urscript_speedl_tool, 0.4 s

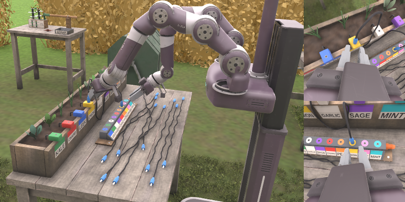R -68 617 1486, -75 66 0, -3 -4 100, 23. L -228 527 1277, -51 69 51, 74 5 67, 23. Base. Camera 716, 2 39 92, 100 -5 0

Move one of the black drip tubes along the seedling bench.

speedl(in_tool([-0.025, 0.150, -0.099, 0.05, -0.49, -0.51]), a=5) # right
rq_move(191) # right
speedl(in_tool([-0.033, -0.001, -0.113, 0.25, -0.40, 0.38]), a=5) # left
rq_move(192) # left
set_base([0.000, 0.000, 0.000])
